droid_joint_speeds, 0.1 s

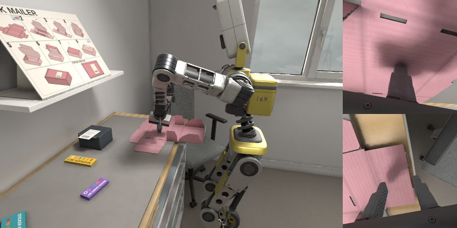R joints 62 53 -69 104 -102 88 48, 433 -225 43, 0 10 -99, 0 -99 -10, 45. L joints 113 17 -141 107 -80 18 169, 425 23 30, 14 -41 -90, 99 5 13, 0. Torso joints 432. Base. Camera 137 1031 543, 20 -91 -37, -98 -22 1

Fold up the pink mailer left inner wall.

[-0.01, 0.00, 0.00, -0.02, 0.00, -0.01, -0.02, 0.59, -0.01, -0.01, 0.01, -0.01, 0.01, 0.01, -0.01, 1.00, -0.001, 0.000, 0.000, 0.00]
